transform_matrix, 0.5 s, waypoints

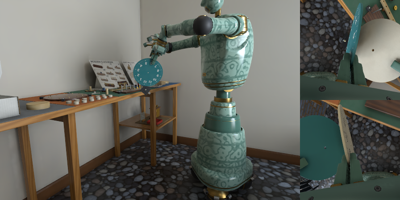R 529 -75 1022, 35 35 -87, 7 -94 -34, 3. L 531 66 1023, 36 -35 -87, -4 -93 35, 3. Base. Camera 694 1308 983, -11 -98 -17, -99 11 -2
right matrix: 0.936 0.074 0.345 0.529 -0.055 -0.936 0.348 -0.075 0.349 -0.345 -0.871 1.022; gripper: 0.003
left matrix: 0.934 -0.043 0.356 0.531 0.089 -0.934 -0.346 0.066 0.347 0.355 -0.868 1.023; gripper: 0.003
base: 0.000 0.000 0.000

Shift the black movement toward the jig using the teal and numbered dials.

right matrix: 0.885 0.125 0.448 0.626 -0.057 -0.926 0.372 -0.088 0.461 -0.355 -0.813 1.050; gripper: 0.000
left matrix: 0.882 -0.096 0.461 0.626 0.091 -0.925 -0.368 0.049 0.462 0.367 -0.807 1.046; gripper: 0.000
